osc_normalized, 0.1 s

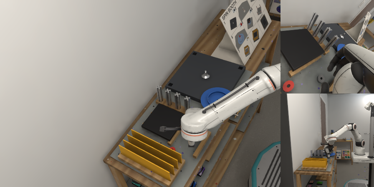R 520 406 65, 1 0 -100, 39 -92 1, 22, tips 24 35 154, 24 95 157, 9 62 105, -14 57 94, -30 55 85. Base. Camera 158 1031 1159, 47 -48 -74, -81 -57 -15

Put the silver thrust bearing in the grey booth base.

[0.004, 0.001, -0.041, -0.001, -0.007, -0.017, 0.73, -0.001, 0.015, -0.006, 0.002, -0.022, -0.012, 0.001, -0.003, -0.010, 0.000, 0.000, -0.006, 0.004, 0.000, -0.011, 0.000, 0.000, 0.000]
